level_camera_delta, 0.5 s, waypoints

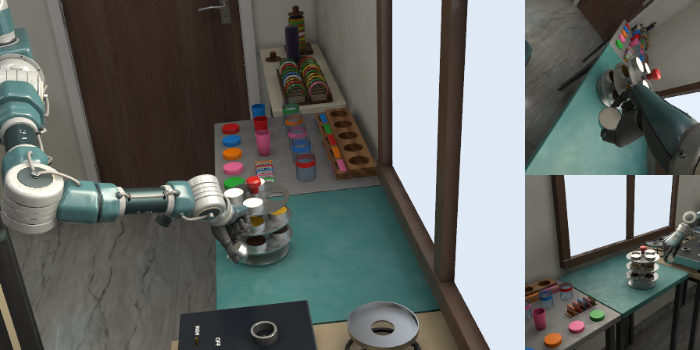R -131 831 1276, 26 97 0, 1 -1 100, 28, tips 15 17 124, 16 75 125, 6 45 63, -10 43 56, -22 42 51. Base. Camera 1745, -4 46 89, 100 9 0

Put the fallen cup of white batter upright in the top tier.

R541425515503511549485t501516497i501485497m500499501r500500500l501499501 B500500500
